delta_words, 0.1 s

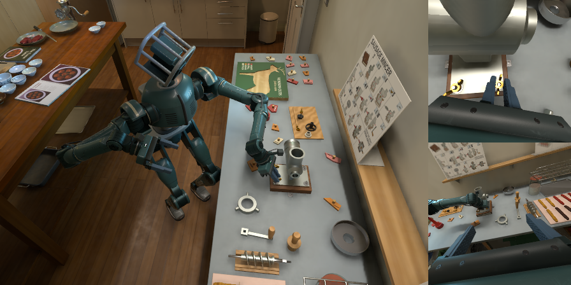R -198 779 661, 91 40 -10, -11 0 -99, 110. L 242 1045 748, 53 82 -21, -36 -1 -93, 17. Base. Camera 1118, -4 73 69, 100 5 0

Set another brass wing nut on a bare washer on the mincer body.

R right 0 L down 1 close 8 B500500500
